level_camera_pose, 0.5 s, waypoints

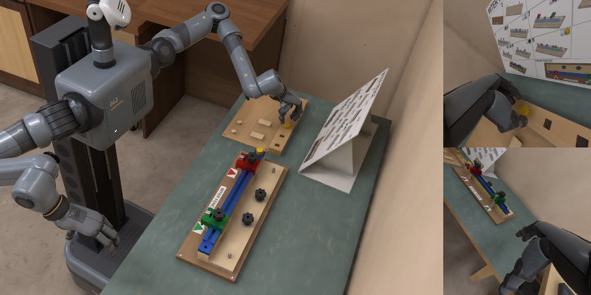R -272 997 664, 0 100 0, 100 0 -9, 96, tips 17 -13 122, 29 106 123, 6 107 125, -18 107 121. L 318 1118 1309, 0 100 0, -87 0 -50, 36, tips 17 -21 124, 26 -73 124, 6 -73 125, -13 -40 67. Camera 1179, 4 70 71, 100 -6 0
R432749416500600500600500491096t500500500i500500500m500500500r500500500 L579780577500600500413500450036t500500500i500500500m500500500r500500500

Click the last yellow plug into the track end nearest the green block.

L580787577500600499414500449036i500500501
